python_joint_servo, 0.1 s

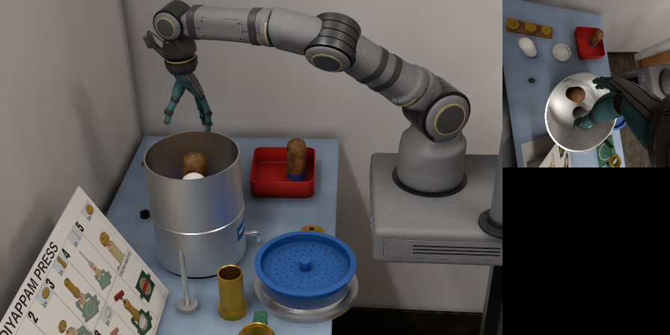R joints -25 47 -52 60 32 90 126, 578 -16 1062, 44 32 -84, -68 -49 -54, 81, tips 7 18 106, 21 112 91, 4 115 97. Torso joints 582. Base. Camera 237 1311 1780, 12 -84 -53, -99 -11 -5
arm.servo_j([-0.434, 0.826, -0.905, 1.042, 0.561, 1.564, 2.202])
arm.gripper.move(0.081)
arm.move_thumb(0.007, 0.018, 0.106)
arm.move_index(0.021, 0.112, 0.091)
arm.move_middle(0.004, 0.115, 0.097)
torso.move(0.582)
base.move(0.000, 0.000, 0.000)

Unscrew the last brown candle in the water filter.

arm.servo_j([-0.446, 0.841, -0.898, 1.086, 0.564, 1.517, 2.199])
arm.gripper.move(0.080)
arm.move_thumb(0.008, 0.018, 0.106)
